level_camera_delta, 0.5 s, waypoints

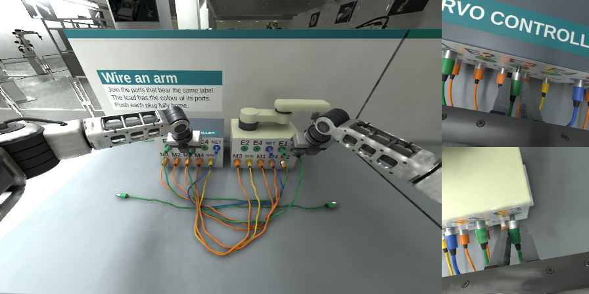R 311 371 467, 2 89 46, 100 0 -3, 16. L -124 369 479, 1 88 47, 100 0 -3, 15. Base. Head 3 36. Camera 496, 0 59 81, 100 0 0

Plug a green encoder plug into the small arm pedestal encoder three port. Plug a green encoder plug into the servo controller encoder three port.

R501499519501500500484 L501499520500499500485
